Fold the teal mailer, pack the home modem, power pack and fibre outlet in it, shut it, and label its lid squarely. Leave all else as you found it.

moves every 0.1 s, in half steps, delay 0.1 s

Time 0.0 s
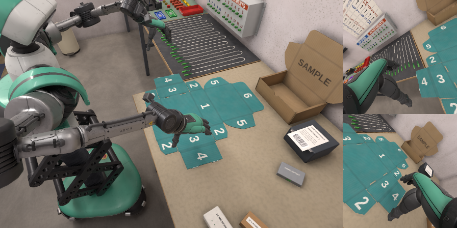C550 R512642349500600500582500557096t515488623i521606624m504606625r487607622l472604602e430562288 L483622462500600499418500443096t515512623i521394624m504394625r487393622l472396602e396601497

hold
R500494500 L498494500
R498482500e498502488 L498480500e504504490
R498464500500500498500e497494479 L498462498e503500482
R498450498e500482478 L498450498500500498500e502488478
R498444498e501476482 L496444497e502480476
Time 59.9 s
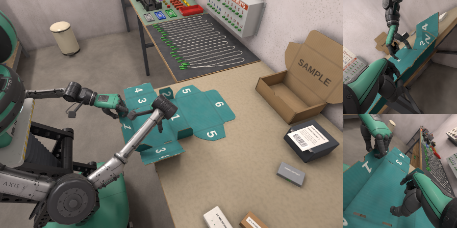C550 R483663377500600500473500596047t515504623i515589624m506544574r490540565l478539559e441616290 L445663388541591499409541502000t518464606i519447608m506455563r490457556l478458551e319636402

R500542500
R500538500
R500526500 L504498501499500504500e511504508
R500522498t498501500 L508496501500500510500e523510518
R501522496500500502500t497502500i500501500 L517492505501500518500e545516532
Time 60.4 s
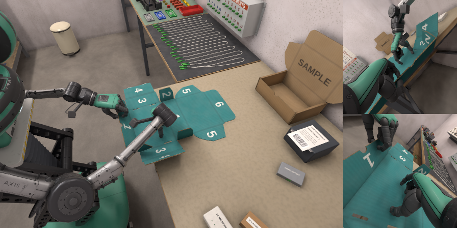C550 R483668378501600500473500596048t516503623i515588624m506544574r490540565l478539559e439618292 L445663388539592499408539502000t518464606i519447608m506455563r490457556l478458551e321637404

Rt498502500 L527488510501500529500e570522532
Ri500502500 L533488511500500535500e590524531
Rt498503499 L532490513500500536500e600518534
L528494513501500531500e588510531
L525496510502500523500e566504517
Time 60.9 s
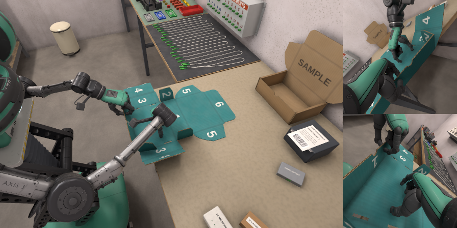C550 R483668378501600500473500596048t515504623i515589624m506544574r490540565l478539559e439618292 L450661390515599499401515502000t518464606i519448607m506455563r490457556l478458551e342641412

Rt496503500 L517496507502500514500
Ri501500501
Rt495503500
Rt497502500
Ri502500501 Li502508495
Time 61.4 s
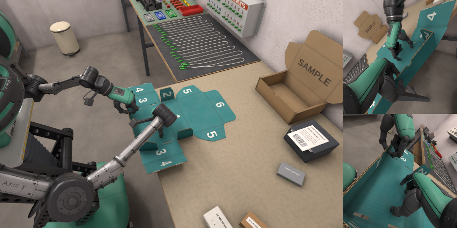C550 R483668378501600500474500597047t515504623i514590624m506544574r490540565l478539559e439618292 L451661391506600500400506502000t518464606i519448607m506455563r490457556l478458551e347641413

L504498501499502496500t500495498i501504498
L500500502499502492500t500500499i500500499
L490502500499504484500t500501500i500499500
Ri502500500 L480502499498504477500i500500499
L472490496499504471500i500499500
L467470493499502471500t500502500i500498500
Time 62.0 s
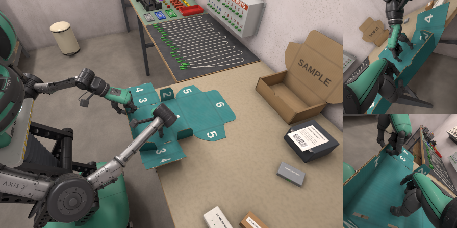C550 R483668378501600500474500597047t516504623i515590624m506544574r490540565l478539559e439618292 L449661391519598499402519504000t519466606i519447607m506455563r490457556l478458551e335639414

Ri502500500 L473460492498500475500t500508500i499489500m500500502r500501502l500501501
Rt497502500 L483464493499500484500t499512500i498484500m500501507r500504503l500501503
L494476497t498515501i498482500m500502507r500501505l500501503
L500490500t496513505i497483502m500501507r500501503l501501506
L504498501500500500500t496515512i498483510m500500505r500499505
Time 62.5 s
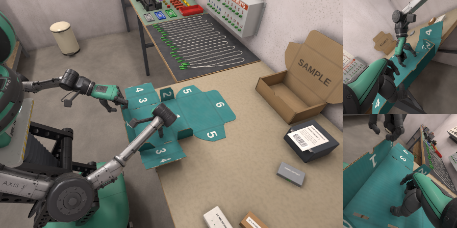C550 R483668378501600500474500597048t516504623i515590624m506544574r490540565l478539559e439618292 L444652389534594499406534504023t517480607i517429608m506456570r490459560l478460554e326637414

Lt499515515i499487515l500500503
Rt497502500 Lt503510512i500493512r500499503l500500502
Ri501499500 Lt501502504m500500501r500501503
Lt500500501i500497502m500500503
Lt499505501i502491502m499498518r500503511l500500502
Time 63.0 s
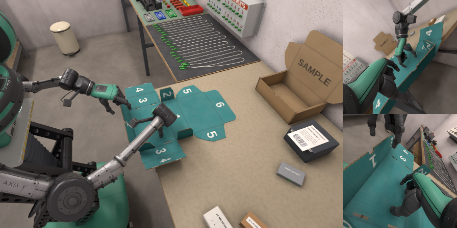C550 R483668378501600500474500597048t516504623i516590624m506544574r490540565l478539559e439618292 L444652389534594499406534504046t516495623i515413624m506456574r490459565l478460559e326637414

Lt500512501i504487502m498484538r499493535l502503519
Ri500499501 Lt501513500i505490501m498452546r498467552l498484543
Lt499511499i504491499m499442531r498440543l493449544
Lm500456511r499446520l490439523
Lm500479500r499467502l496455500
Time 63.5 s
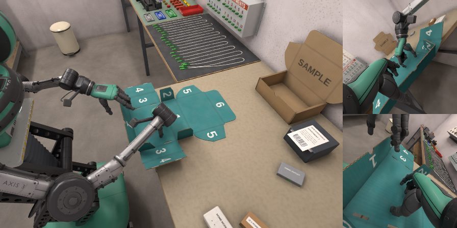C550 R483668378501600500474500596048t515504623i515589624m506544574r490540565l478539559e439618292 L444652389534594499406534504096t515511623i521395625m504401626r488408624l472417610e326637414

Lr500485498l500479493
Lt500501500
Rt498502500 Lr500496499l500496498
L501502504
L501500516500492500500
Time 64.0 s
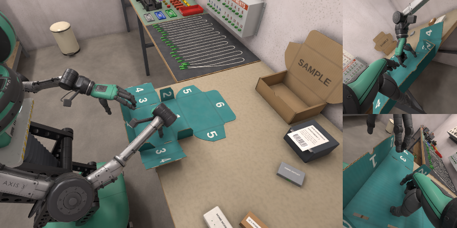C550 R483668378501600500474500596048t515504623i515589624m506544574r490540565l478539559e439618292 L444652389534594499406534504096t515513623i521394624m504394625r488393621l472396602e326637414

L505498531500484498500
L517498555498474498500
L529500574498470498500
L536510577500476498500
Rt498503500 L536524567502486500500
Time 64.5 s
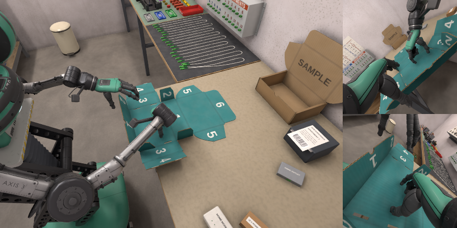C550 R483668378501600500473500596048t515504623i515589624m506544574r490540565l478539559e439618292 L449653405536593506408536485096t515512623i521394624m504394625r488393621l472396602e328638410

L516540565502500500500
L497550566500508500500
Rt498504501 L508542562500504502500
Ri501499500 L534526552499496506500
L561510538498492512500
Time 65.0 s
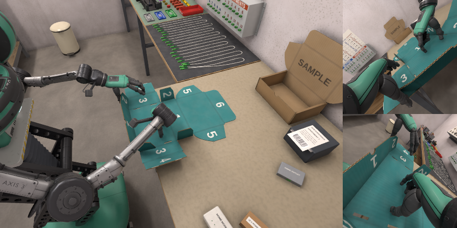C550 R483668378501600500474500596048t515503624i515589624m506544574r490540565l478539559e439618292 L452662419534594505407534486096t515513623i521394624m504394625r488393621l472396602e330637420

L577504527497490518500
Rt499506500 L584502506496488526500
Ri501500500 L582502483493488531500
L571504461493488533500t500499500e623500479
Rt498506500 L556508444493488531500e607488493
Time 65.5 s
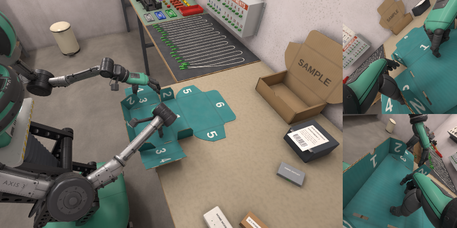C550 R483668378501600500474500596048t516504624i515589624m506544574r490540565l478539559e440618292 L470663418512599502404512476096t515512623i521394624m504394625r488393621l472396602e359640418

L531512432493488529500e582482505
Rt498506500 L507512430494488525500e557482509
Rt498507500 L486510439495490519500e529488509
L477508456496494513500e508496501
L492504489t501501500
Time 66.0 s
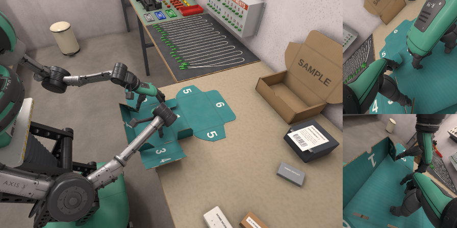C550 R483668378501600500474500596047t516504623i515590624m506544574r490540565l478539559e440618292 L469666402491600497406491467096t514511623i521394624m504394625r488393621l472396602e372636420

L516500517498502500500
Rt499507501i500498501 L526496541501506494500t501502499
L522494552504508490500
Rt500507501 L511488558504508487500t501501499m500494499
L501486559504508487500t501500500m499493499
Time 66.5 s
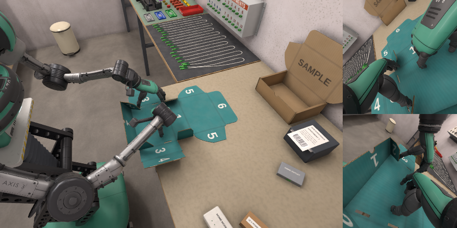C550 R483668378501600500474501596045t514507624i514590624m506544574r490540565l478539559e440617292 L472663412498600500404498472096t516512622i521395624m505399626r488393621l472396602e371635424

Rt500506500i501497500 L490482551502508490500i500497499m499491499
Rt500506500 L483476540501510494500t500500501m499495499
Ri501497500 L488466524501516496500m500499500
L500454512501526494500i497500500m501501500
L513448504501534492500i496499499m502501500
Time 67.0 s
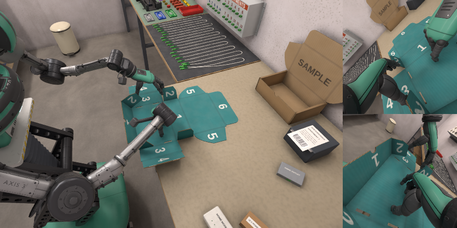C550 R483668378501600500473501596045t515507624i515590624m506544574r490540565l478539559e440617292 L470655419504600500401504488096t516512623i521394624m503392625r488393621l472396602e365633432

L520450499501536494500i498500500m501501500
Ri502496501 L521462497501530496500i500501500m500501500
Rt500506500 L516474499500522498500i501500500m500501500
L510486500i501500500
Ri501495500 L506496501498504500500
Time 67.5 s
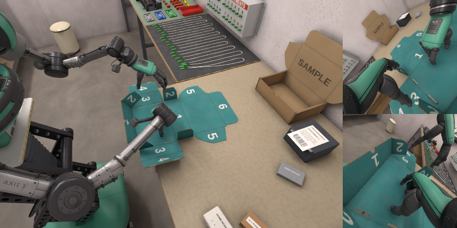C550 R483668378501600500474500596045t515506623i515590624m506544574r490540565l478539559e440617292 L474647419507600500401507508096t516512623i521394624m504393625r488393621l472396602e369629437

hold
L502502500
R499522496
Rt500507500
L504502501
L504504501
hold
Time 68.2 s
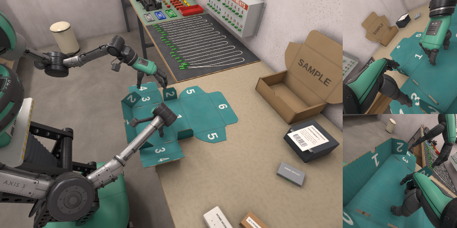C550 R483668378501600500473500596045t515506623i515590624m506544574r490540565l478539559e440618292 L474648419507600499401507508096t516512623i521394624m504393625r488393621l472396602e369629437

Rt500508501i501495501
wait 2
Rt500508500 Lm500502500
Li498500500m500515500r500509502l500502501
Li496500500m500547485r500533497l502520507
Li495501500m501555465r501560474l506551498
Li496501500m502541454r502554449l507562471
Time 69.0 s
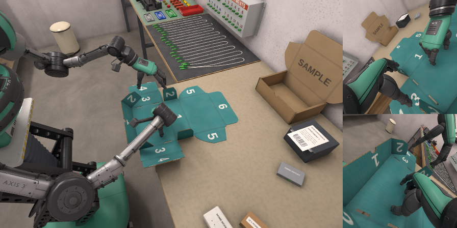C550 R483668378501600500473500596045t515506623i515590624m506544574r490540565l478539559e440618292 L474648418507600499401507508081t516512623i517394624m504439609r488431616l475421609e369629437

Lm502517465r501529454l504540452
Ri501495500 Lr500505474
Lr501500491l500499483
Lr501500495
L503502505500504500500t499495501i500505501l501500498
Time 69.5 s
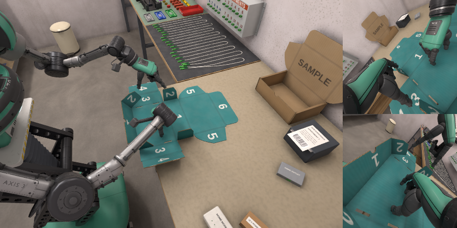C550 R483668378501600500473500596045t515506623i515589624m506544574r490540565l478539559e440617292 L474648419507600499401507508072t516512623i515395624m506456575r490460568l478461561e369629437

L501500508500508498500t499489502i500511502
L498500514501512496500t500489501i500512501
L495502517499514494500t500489499i500513494
L497504520499518492500t500490494i500511490
L494504523499522492500t500489488i501511484
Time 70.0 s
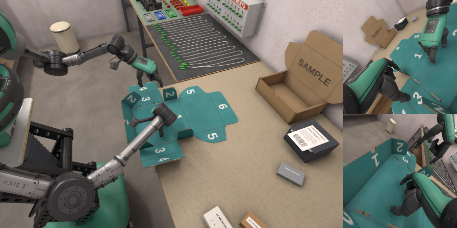C550 R483668378501600500473500596045t515506623i515589624m506544574r490540565l478539559e440617292 L473648422512599498402512519045t515496623i515415620m506456575r490460566l479461560e366628441

L494504527500526490500t501489484i501507489
L491506529498526489500t500495491i500504493
L491506529498526489500t500495493i500502497
L491506529498526489500t499497500i500502500m500500499r500500499
Ri501495501 L491506531498526488500t500499498i500501499r499500500
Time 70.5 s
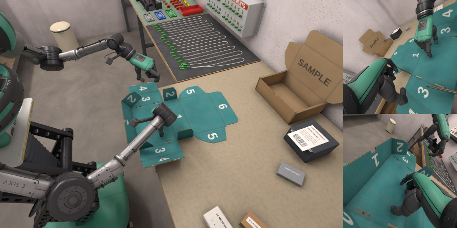C550 R483668378501600500473500596045t515506623i515589624m506544574r490540565l478539559e440617292 L471648428520598494411521540030t516484608i516423608m506456574r490460566l479461560e360625446

L489508531498524488500t500499499i500502499
L487508530498524488500i500500499
L486510534496524485500i500499500m500500501
L484512536495522483500r501500500
L481516542495520483500
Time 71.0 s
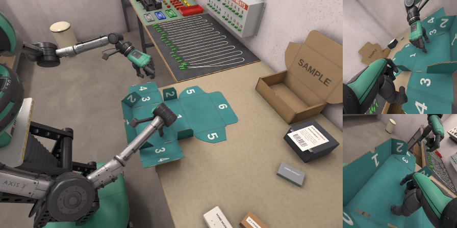C550 R483668378501600500473500596044t515507623i515589624m506544574r490540565l478539559e440618292 L467650436531594486425534557028t516483607i516423607m506456574r490460566l479461560e354624449

L471522540493516483500
L457526538493510483500
L445534529492506485500
L438538520492504487500
Ri500496500 L441544513492502489500
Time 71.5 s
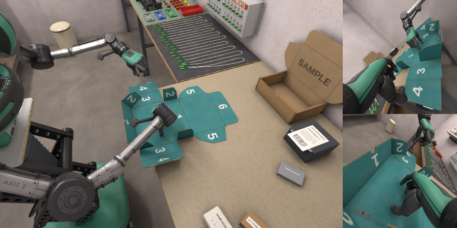C550 R483668378501600500473500596044t515507623i515589624m506544574r490540565l478539559e440618292 L455657444543587477436548560028t516483607i516423607m506456575r490460566l479461560e343626445

L454550507490502488500
L473558506488502486500
L491564503486500486500
Ri501496500 L509558497488500488500
L520544487491500490500
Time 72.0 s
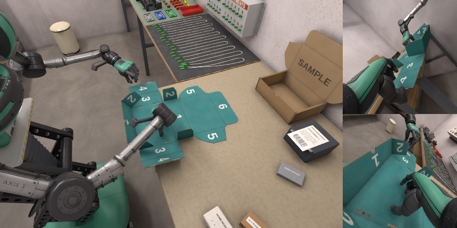C550 R483668378501600500473500596044t514507623i515589624m506544574r490540565l478539559e440618292 L449670445554578468443561555028t516483607i516423607m506456575r490460566l479461560e341632437

L526526478495500495500
L529512472496500497500
L526492476500502500500
L515474484500504502500
L506456491500508502500
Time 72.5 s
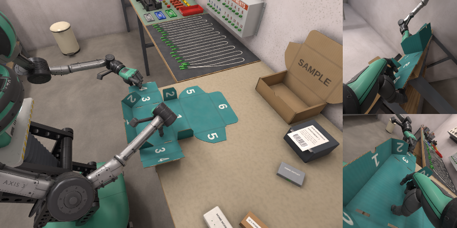C550 R483668378501600500473500596044t514508623i515589624m506544574r490540565l478539559e440617292 L454672440556576466445564554029t516483607i516423607m506456575r490460566l479461560e346634434

L504446490500512500500
L505438483500518500500
Ri501496501 L508434475501520504500t500500499
Rt500506501 L510434463505520509500
L516436452510520514500e516476539
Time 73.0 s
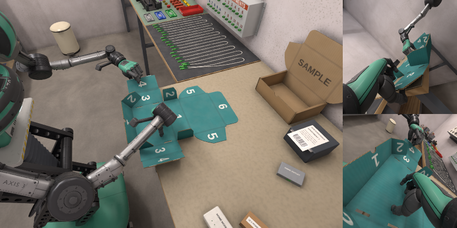C550 R483668378501600500473500596044t515507623i515589624m506544574r490540565l478539559e440617292 L455657435549577459452563561029t516483607i516423607m506456575r490460566l479461560e347630440

L517444444515518519500
L520454438522514524500t501500500
Ri501497500 L520466438526512527500
Rt500506500 L520478440530512527500
L519488444530512527500t501501500
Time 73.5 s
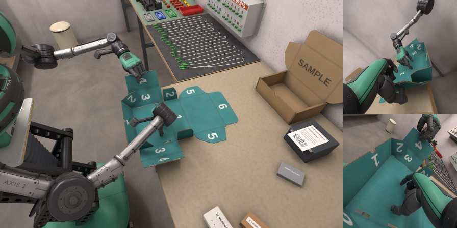C550 R483668378501600500473500596044t515507624i515589624m506544574r490540565l478539559e440618292 L458645421528591469451541577029t516483607i516423607m506456575r490460566l479461560e356623449

Rt500505500 L519496446528510527500
Ri501497500 L519500446528508525500
L520504442531506523500
L519508444531504521500
L516512452526502516500t500499499
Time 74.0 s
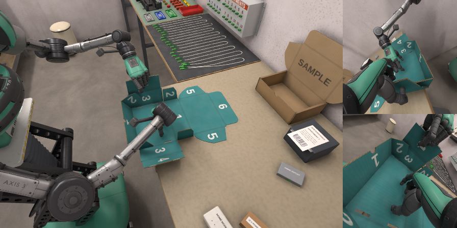C550 R483668378501600500473501596044t515507623i515589624m506544574r490540565l478539559e440618292 L462645406503600497453504588030t516484607i516423607m506456575r491460566l479461559e374619449

Ri500498501 L510512473515500508500
L501506504498498500500
L493502531483500493500t500499499
Rt500504500 L488500551474500488500t500499499
L486498561468500485500
